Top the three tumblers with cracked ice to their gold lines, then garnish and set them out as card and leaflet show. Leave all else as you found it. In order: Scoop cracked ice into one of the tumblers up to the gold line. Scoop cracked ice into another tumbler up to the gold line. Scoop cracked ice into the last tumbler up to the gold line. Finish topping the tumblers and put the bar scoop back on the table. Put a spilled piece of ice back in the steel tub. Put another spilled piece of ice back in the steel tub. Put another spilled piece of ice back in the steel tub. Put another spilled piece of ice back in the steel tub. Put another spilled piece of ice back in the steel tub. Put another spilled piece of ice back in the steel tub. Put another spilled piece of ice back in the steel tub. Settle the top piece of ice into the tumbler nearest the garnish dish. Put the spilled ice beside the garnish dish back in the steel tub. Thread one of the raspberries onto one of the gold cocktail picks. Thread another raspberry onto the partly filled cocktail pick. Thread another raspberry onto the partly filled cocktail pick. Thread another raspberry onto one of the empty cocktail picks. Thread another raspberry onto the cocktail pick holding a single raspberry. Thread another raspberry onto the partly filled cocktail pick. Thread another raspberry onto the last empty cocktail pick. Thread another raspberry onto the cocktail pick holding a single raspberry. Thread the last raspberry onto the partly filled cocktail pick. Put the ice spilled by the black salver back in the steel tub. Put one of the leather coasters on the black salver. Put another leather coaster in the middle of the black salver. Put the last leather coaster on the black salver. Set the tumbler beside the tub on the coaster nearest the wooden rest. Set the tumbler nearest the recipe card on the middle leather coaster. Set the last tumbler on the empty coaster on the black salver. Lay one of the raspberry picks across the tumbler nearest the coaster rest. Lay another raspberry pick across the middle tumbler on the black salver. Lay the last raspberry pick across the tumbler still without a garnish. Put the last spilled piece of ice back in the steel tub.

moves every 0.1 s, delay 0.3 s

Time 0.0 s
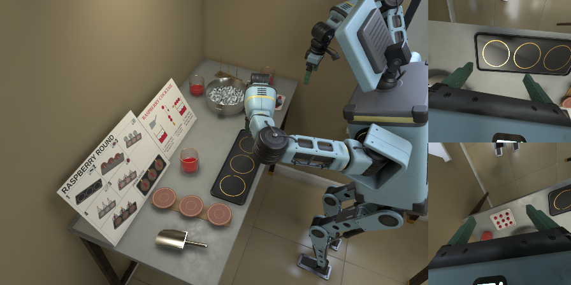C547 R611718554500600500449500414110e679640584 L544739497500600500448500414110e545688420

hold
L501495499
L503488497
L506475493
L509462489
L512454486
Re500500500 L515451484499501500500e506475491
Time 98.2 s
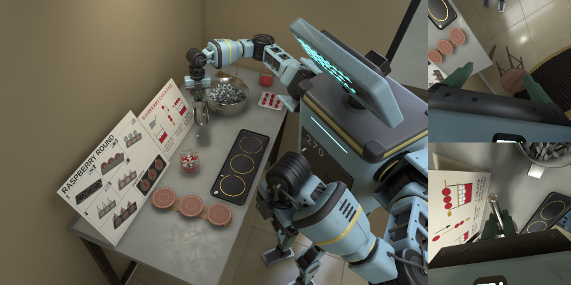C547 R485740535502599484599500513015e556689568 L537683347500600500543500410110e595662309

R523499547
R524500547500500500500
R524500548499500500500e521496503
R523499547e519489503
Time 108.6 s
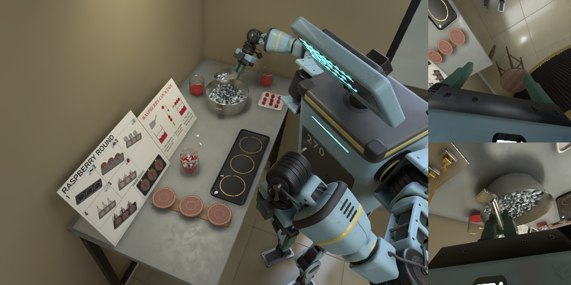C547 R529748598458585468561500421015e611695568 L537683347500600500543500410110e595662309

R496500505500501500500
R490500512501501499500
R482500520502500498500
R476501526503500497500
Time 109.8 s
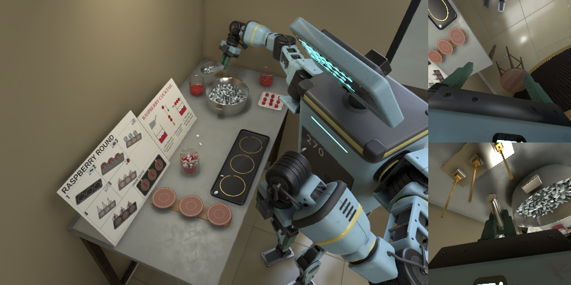C547 R511749619466590473561499421015e576691573 L537683347500600500543500410110e595662309

R498494499509500488500
R498493498508500489500
R497493498508500490500
R497493498507500490500
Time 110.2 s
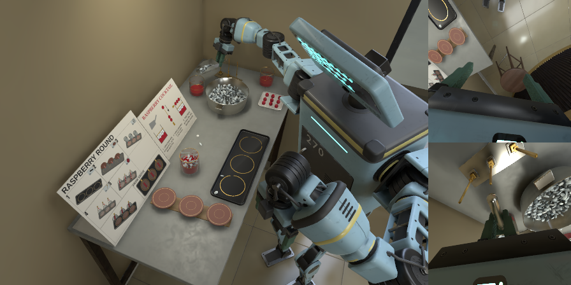C547 R507747623477596482561500421015e566686571 L537683347500600500543500410110e595662309

R498493497506500491500
R498494497506500492500
R498494498506500493500
R497494498505500493500
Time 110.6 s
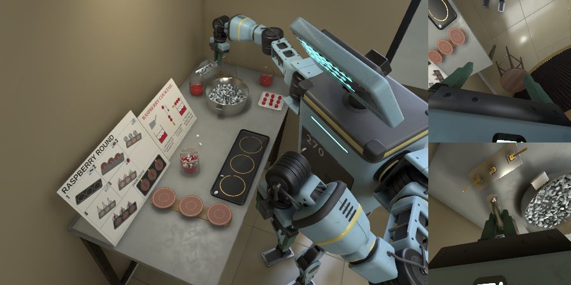C547 R506744622495600496561500421015e564682571 L537683347500600500543500410110e595662309

R497495498505500494500
R497496498504500495500
R498496498503500496500
R498496498503500496500
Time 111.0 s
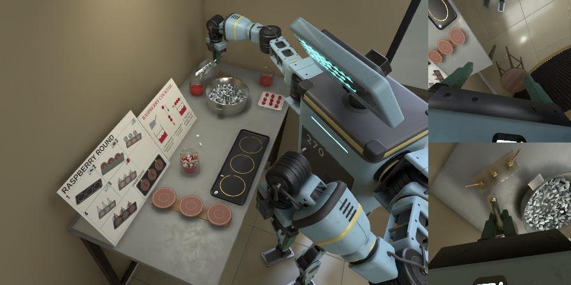C547 R505741621506600505561500421015e561680570 L537683347500600500543500410110e595662309

R498496498503500495500
R497497498503500495500
R497497498503500496500
R498496498503500496500
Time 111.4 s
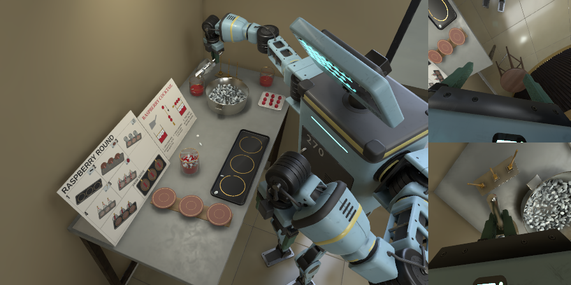C547 R504739620514598511561500421015e559679570 L537683347500600500543500410110e595662309

R498496498503500496500
R498496498503500496500
R497496497503500496500
R497496497504500495500
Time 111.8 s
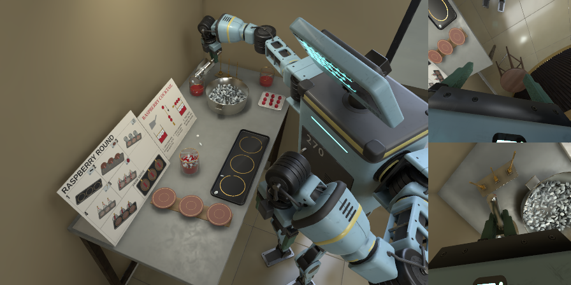C547 R502738619520597515561500421015e555679568 L537683347500600500543500410110e595662309

R496495497504500495500
R496495497504500495500
R496496497504500494500
R496496497504500494500
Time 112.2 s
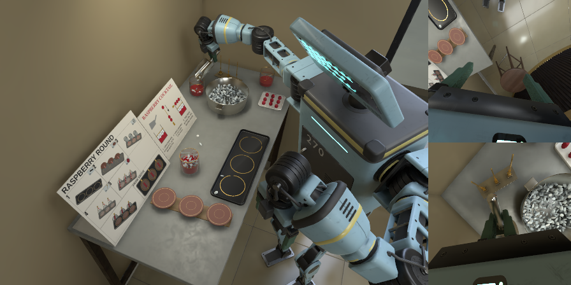C547 R501736618527594520561500420015e553679567 L537683347500600500543500410110e595662309

R496496497504500495500
R497496498503500496500
R498497498502499497500
R499497499
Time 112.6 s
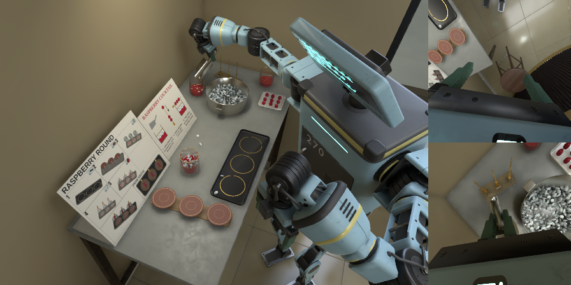C547 R499734617534590526561500420015e548680565 L537683347500600500543500410110e595662309

R499498499501500499500
R500498500
R502499501498500503500
R504500503495500507500
